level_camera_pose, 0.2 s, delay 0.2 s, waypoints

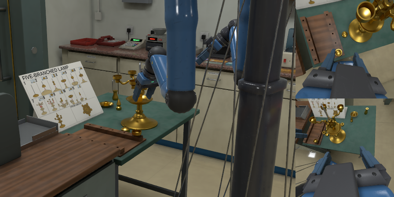R 256 349 1859, -69 71 14, 20 0 98, 94. L -16 470 1617, -27 87 41, 83 0 55, 58. Base. Camera 673, 1 28 96, 100 -2 0
R564587715431571514520500598094 L496617654473587541583500555058 B500500500

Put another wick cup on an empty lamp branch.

R564587715431571515521500598094 L495637644472587540582501557058
